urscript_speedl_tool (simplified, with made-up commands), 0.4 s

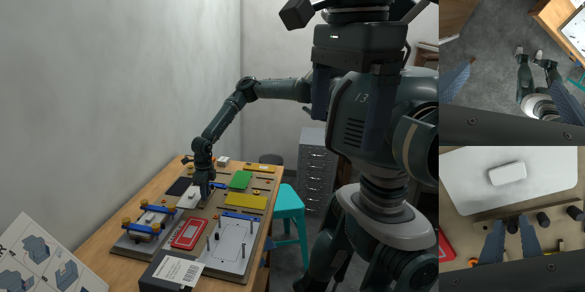R -73 612 971, 1 100 0, 31 0 95, 21. L 155 124 360, 0 100 0, -18 0 98, 110. Base. Camera 649, -1 39 92, 100 3 0

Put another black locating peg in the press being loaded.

right: speedl(in_tool([0.000, 0.000, 0.000, 0.00, 0.00, 0.00]), a=5)
right: rq_move(255)
left: speedl(in_tool([0.000, 0.000, 0.000, 0.00, 0.00, 0.00]), a=5)
left: rq_move(0)
set_base([0.000, 0.000, 0.000])
